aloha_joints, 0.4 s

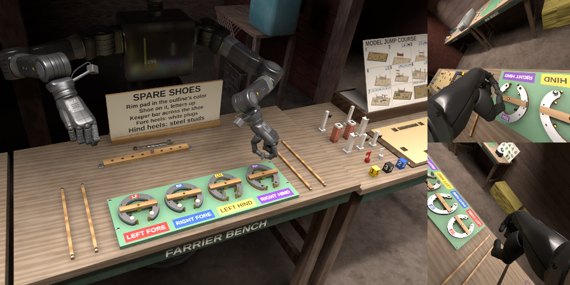R joints 90 66 -72 92 87 -71 6, 524 -357 301, 0 1 -100, 94 35 0, 10, tips 17 29 106, 17 65 108, 7 43 74, -10 40 66, -22 39 59. L joints 68 35 -71 90 35 -96 89, 565 226 130, 0 -1 -100, -75 -67 0, 2, tips 17 -34 106, 19 -58 108, 7 -45 63, -10 -43 56, -22 -42 51. Torso joints 379. Base. Camera 1396 -405 920, -72 37 -59, 40 91 7
[1.184, 0.605, -1.231, 1.573, 0.606, -1.681, 1.555, 0.02, 0.017, -0.034, 0.106, 0.019, -0.058, 0.108, 0.007, -0.045, 0.063, -0.010, -0.043, 0.056, -0.022, -0.042, 0.051, 1.567, 1.151, -1.257, 1.600, 1.520, -1.234, 0.100, 0.10, 0.017, 0.029, 0.106, 0.017, 0.065, 0.108, 0.007, 0.043, 0.074, -0.010, 0.040, 0.066, -0.022, 0.039, 0.059, 0.379, 0.000, 0.000, 0.000]

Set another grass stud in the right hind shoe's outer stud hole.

[1.158, 0.455, -1.236, 1.147, 0.543, -1.674, 1.759, 0.00, 0.018, -0.041, 0.103, 0.020, -0.050, 0.103, 0.007, -0.045, 0.063, -0.010, -0.043, 0.056, -0.021, -0.041, 0.052, 1.567, 1.152, -1.257, 1.602, 1.521, -1.234, 0.100, 0.10, 0.017, 0.029, 0.106, 0.017, 0.065, 0.108, 0.007, 0.043, 0.074, -0.010, 0.041, 0.066, -0.021, 0.039, 0.059, 0.379, 0.000, 0.000, 0.000]
